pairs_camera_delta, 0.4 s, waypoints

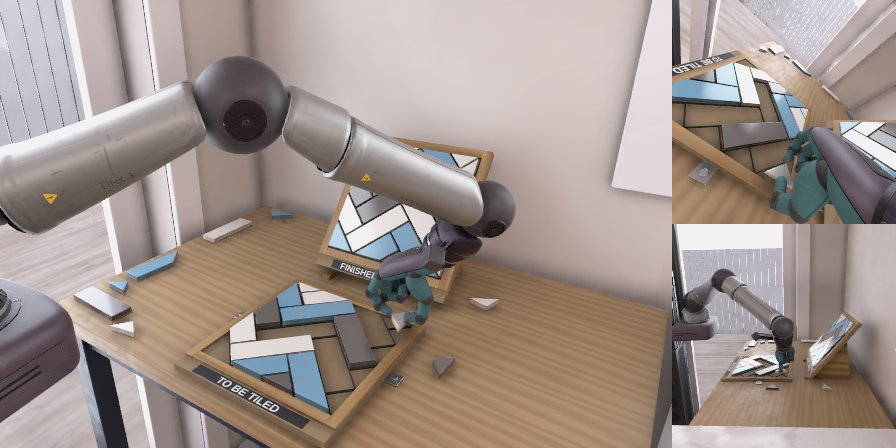R 97 150 814, 0 92 40, -83 -22 51, 11, tips 17 28 107, 18 63 108, 6 44 66, -10 42 59, -22 40 54. Base. Camera 501, 0 -92 -40

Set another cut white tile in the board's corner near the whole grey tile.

position x=+0 y=+9 z=+4 rotation rx=+0.1 ry=+0.5 rz=+0.2 grip=-11 thumb thumb_x=+0 thumb_y=+3 thumb_z=-2 index index_x=+1 index_y=-5 index_z=-2 middle middle_x=+0 middle_y=+0 middle_z=+0 ring ring_x=+0 ring_y=+0 ring_z=+0 little little_x=+0 little_y=-1 little_z=+1 | base forward=+0 left=+0 turn_left=+0.0
